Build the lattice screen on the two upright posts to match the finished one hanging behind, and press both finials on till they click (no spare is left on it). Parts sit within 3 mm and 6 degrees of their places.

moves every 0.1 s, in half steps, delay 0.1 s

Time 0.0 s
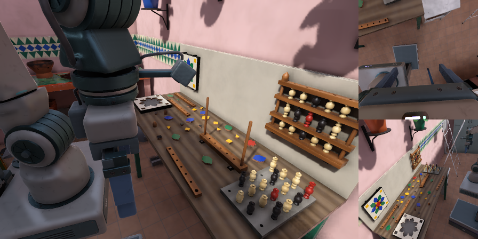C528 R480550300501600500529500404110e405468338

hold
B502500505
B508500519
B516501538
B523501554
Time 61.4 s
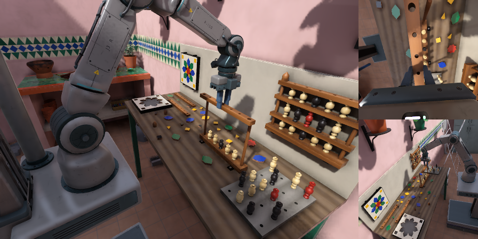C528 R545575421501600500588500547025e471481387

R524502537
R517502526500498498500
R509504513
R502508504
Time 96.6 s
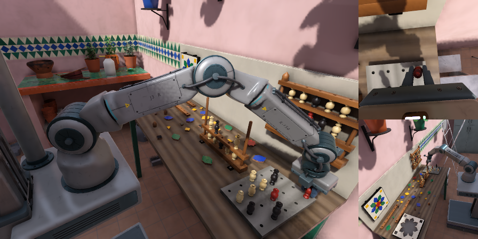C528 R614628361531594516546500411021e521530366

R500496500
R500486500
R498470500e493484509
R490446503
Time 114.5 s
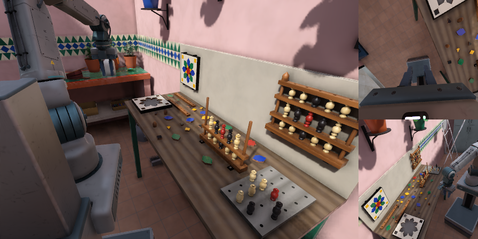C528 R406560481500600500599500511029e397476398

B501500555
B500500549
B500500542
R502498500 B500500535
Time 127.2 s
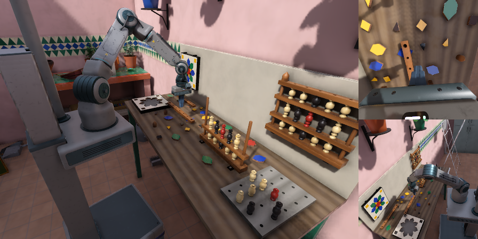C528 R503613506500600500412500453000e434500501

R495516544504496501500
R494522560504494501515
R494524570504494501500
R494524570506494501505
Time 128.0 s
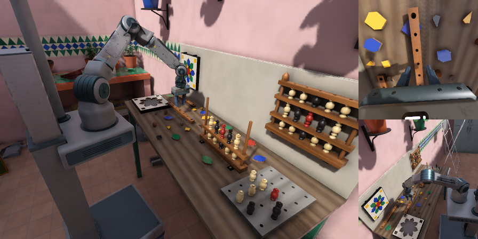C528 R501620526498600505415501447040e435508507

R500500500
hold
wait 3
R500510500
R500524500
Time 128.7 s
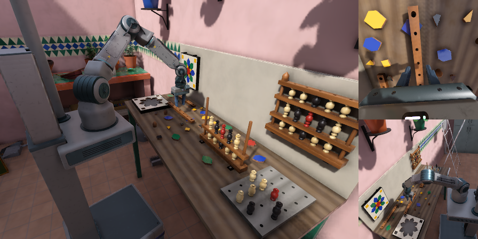C528 R501621526498600505415501447040e434508507

R502544500
R500556502
R497550504e513532517
R500532502e508524512
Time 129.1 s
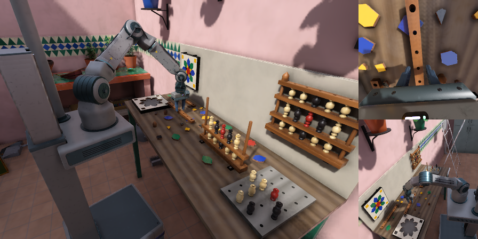C528 R501631527498600505415501447040e437513510

R500516500
hold
hold
R500498500500500500460
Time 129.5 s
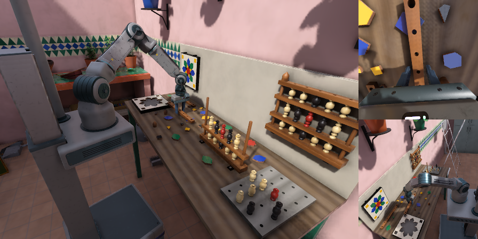C528 R501634527498600505415501447040e438516511

hold
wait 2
R500498500
R500486500
R501472496
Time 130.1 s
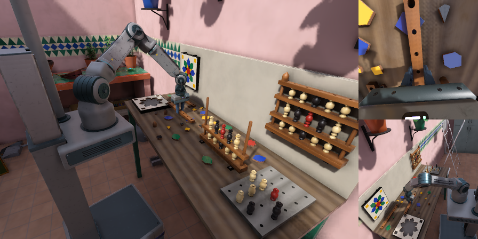C528 R501634527498600505415501447025e438516511

R501456474
R505448446
R508446422
R509452406498502502500
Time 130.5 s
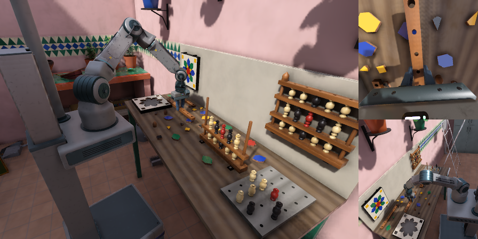C528 R501625521499600506415502447025e437509507

R511458398
R511460396498502500500e509460459
R511458398498502500500
R509458398
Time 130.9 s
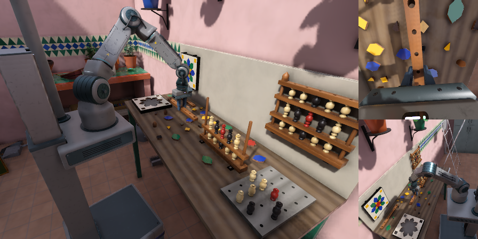C528 R504616500499600505415501448025e439498497

R509460398498502500500
R511460396498502500500
R511460398
R511460400498502500500
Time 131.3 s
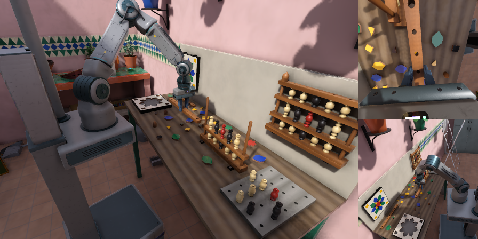C528 R506606475499600504414501449025e442489484

R511460398e509478459
R511460398498502500500
R511460398
R511458398498502502500
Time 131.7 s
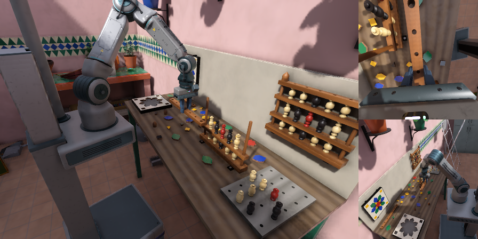C528 R508598456499600503413501450025e444485476

R511460398
R513460399498502500500
R515458399
R525456409498502500500
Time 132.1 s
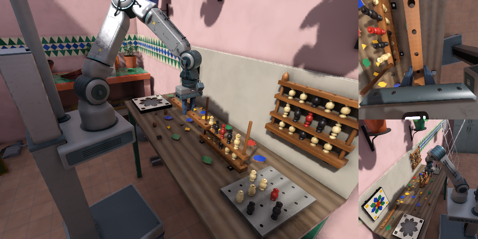C528 R511589433499600502413500451025e447482466

R552454446498502500500e535514491
R579456486498502500500
R586464520496502499500
R579472533
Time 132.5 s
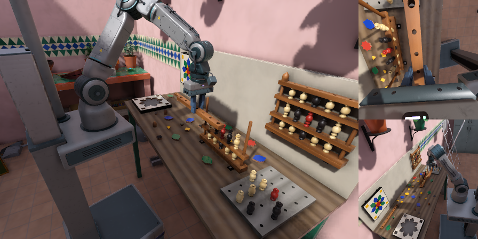C528 R521579421499600501412500452025e454484463

R555480530
R535488520
R516496510
hold
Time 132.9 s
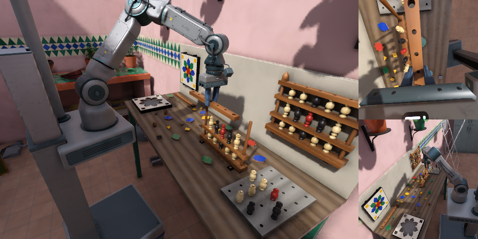C528 R534575426500600500412499453025e460489465

hold
hold
hold
R500498500
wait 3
R508500500
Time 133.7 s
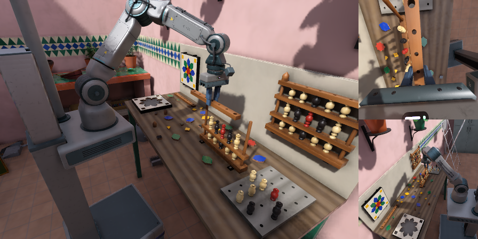C528 R534575427500600500412500453025e460489465

R518502500
R536504501
R549504502502502498500
R553504501
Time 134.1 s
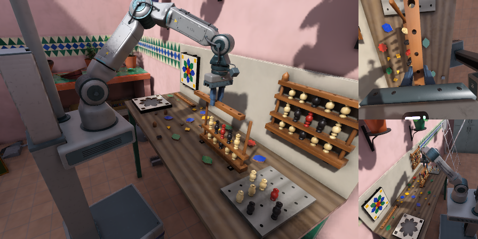C528 R541575427500600500412500453025e466493465

R551504500
R540504502
R526502501
R512504500
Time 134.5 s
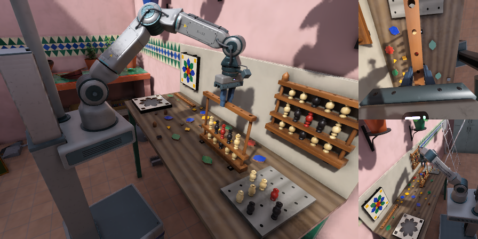C528 R550576427500600501411500453025e471498463

R504508501
R500512500
R498514500
R498520500e507510506
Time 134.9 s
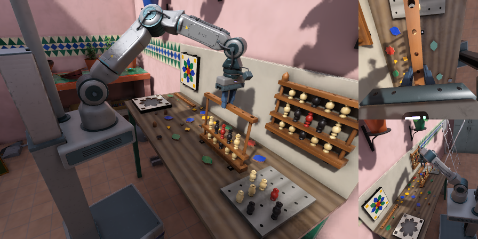C528 R551578427500600501411501453025e473499463

R500526500e509514508
R500544498
R500558500
R498566500
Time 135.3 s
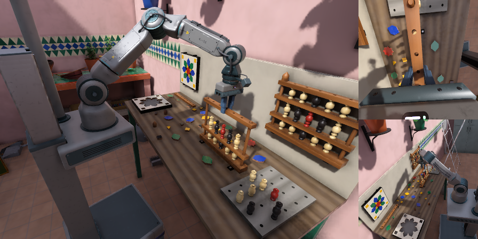C528 R551586427500600501412501453025e475502464

R498564498
R500550498
R500534498
R500522500
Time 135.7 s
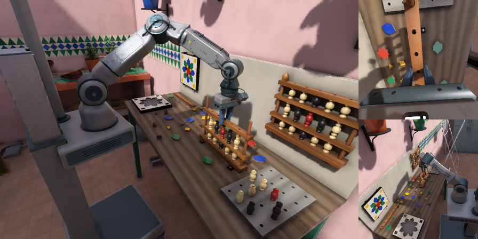C528 R551598427500600501412501453025e478506465

R500516500500500500500
R498510500
hold
hold
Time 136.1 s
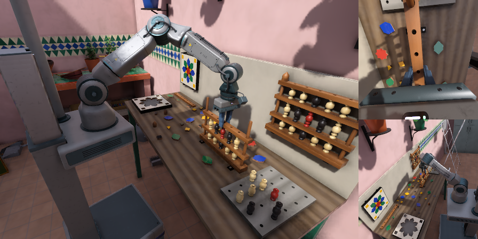C528 R551601427500600501412501453025e479508465

R500502498500500500511
hold
hold
hold
R498492502
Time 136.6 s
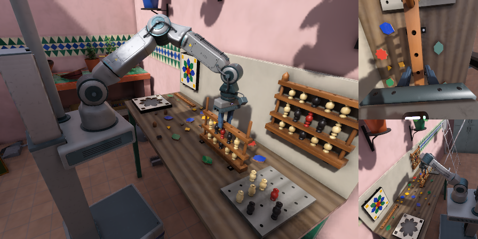C528 R551601427500600501412501453036e480508465

R500478500
R496462497500496500500
R487448493498492498500
R476452487499482496500e469464500
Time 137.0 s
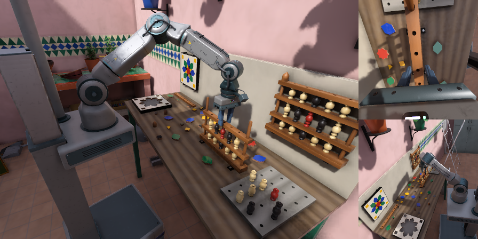C528 R550597427500600501412501452036e478506464

R468470479497472493500e467462493
R468490469498464491500e471462484
R475500464498462491500e481468476
R488506461498462491500
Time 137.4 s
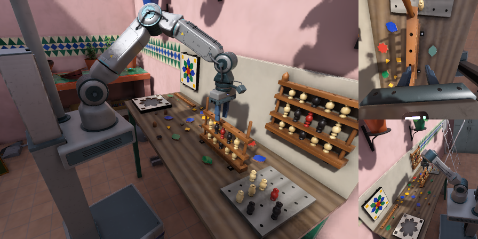C528 R544590423505600500423504436036e471497463

R498512461496464491500
R505516458496464491500
R511520455498462491500
R516522452498462491500
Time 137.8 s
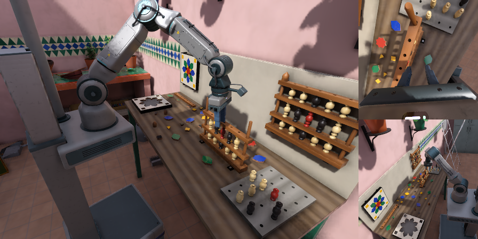C528 R543592414512599500444507417036e470494456

R520522453498464491500
R520522455498464491500
R520522455498462491500
R521520457496462491500
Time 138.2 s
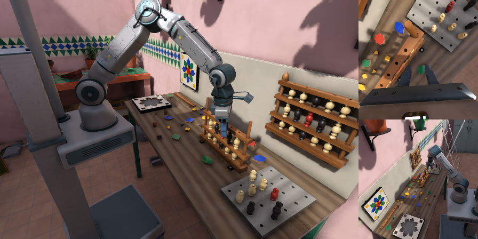C528 R547597404518598503469508405036e474495445

R522520462496462491500
R524520464498464489500
R526520463498464489500
R532522462498462489500e522528454
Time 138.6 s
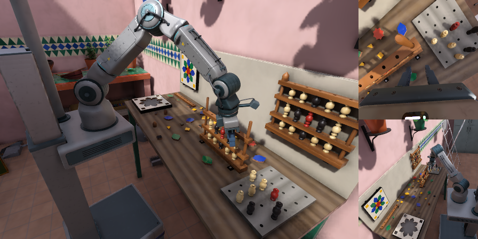C528 R552601395524597506498507400036e478497434

R539524461498462491500e526536452
R544526464498464491500
R545522469498464489500
R545522473498466491500
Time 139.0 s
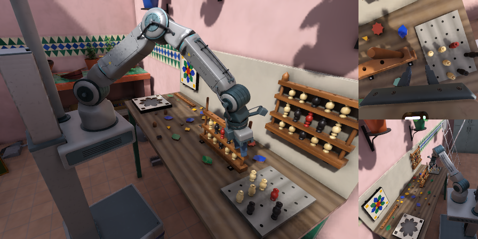C528 R560606387528595511526504403036e483505424

R543522472498472491500
R534522472497480493500
R526518475
R515512485
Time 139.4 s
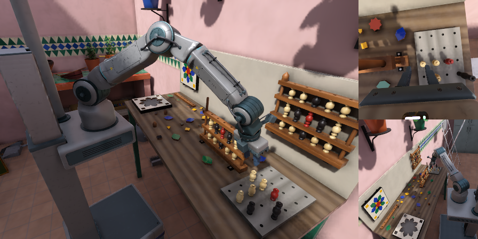C528 R569611380530594516546500411036e488514414

R506506493
R500500498
hold
hold
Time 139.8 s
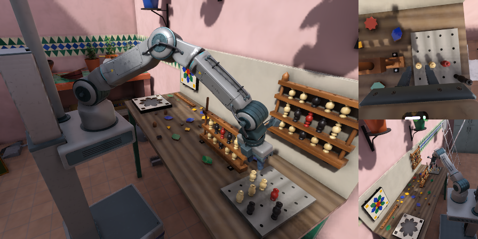C528 R571613378530594516546500411036e489517413

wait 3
R505508503
R507518504
R507536504
R504552501
